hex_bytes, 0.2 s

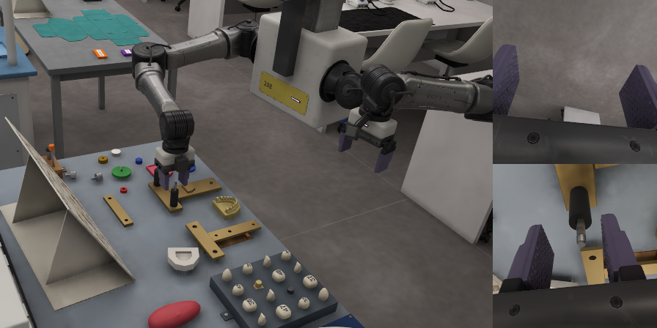R -92 850 1265, 2 100 -3, 84 0 54, 46. L 345 602 1082, 0 100 0, -68 0 74, 94. Base. Camera 948, 7 52 85, 99 -13 0

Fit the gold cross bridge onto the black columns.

86C68474280B6FF7CD829800800800800800800000800800800
